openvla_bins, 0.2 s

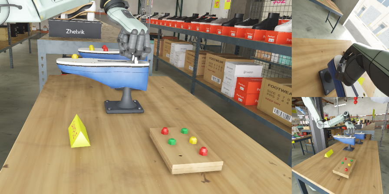R -42 -117 861, -6 96 29, 78 23 -58, 3, tips 23 40 128, 24 71 131, 8 54 78, -13 51 69. Base. Camera 297, 6 -96 -29

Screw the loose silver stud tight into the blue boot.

128 127 128 128 148 132 0 128 128 128 128 128 128 128 128 127 128 128 128 128 128 128
